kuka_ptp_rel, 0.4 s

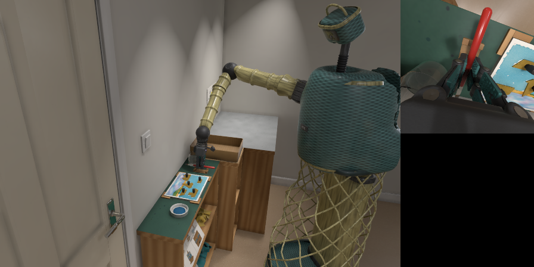R joints 107 57 34 110 80 48 -97, 632 -409 43, 5 -4 -100, 50 87 -1, 12. Torso joints 794. Camera 1033 1161 944, -23 -89 -38, -97 24 1

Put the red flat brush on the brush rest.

PTP_REL {A1 -0.81, A2 -0.23, A3 -0.16, A4 -0.20, A5 -0.73, A6 -0.71, A7 0.59}
GRIP(0.0)
